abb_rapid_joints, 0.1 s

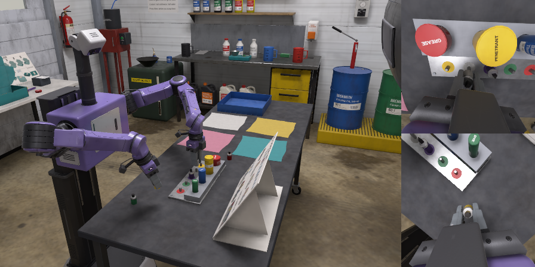R joints 133 47 48 130 -65 -56 36, 427 -111 101, 22 26 -94, 78 -63 0, 23. L joints 110 46 64 108 -54 -90 76, 480 176 63, 0 0 -100, -15 -99 0, 23. Torso joints 673. Base. Camera 1033 -1098 817, -35 85 -40, 93 37 -2
T_ROB_R: MoveAbsJ [133.1,47.2,47.6,129.6,-65.2,-56.3,36.3], vmax, fine, tool0;
T_ROB_R: g_MoveTo 22.8;
T_ROB_L: MoveAbsJ [109.9,46.0,64.3,108.1,-53.6,-89.8,75.8], vmax, fine, tool0;
T_ROB_L: g_MoveTo 22.9;
Set_torso [672.7];
Set_base [0.0,0.0,0.0];

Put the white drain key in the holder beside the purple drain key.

T_ROB_R: MoveAbsJ [132.7,44.9,48.7,128.4,-64.4,-55.9,37.1], vmax, fine, tool0;
T_ROB_R: g_MoveTo 0.3;
T_ROB_L: MoveAbsJ [109.2,45.1,64.1,107.5,-54.2,-89.1,75.4], vmax, fine, tool0;
T_ROB_L: g_MoveTo 0.3;
Set_base [0.1,0.0,0.0];
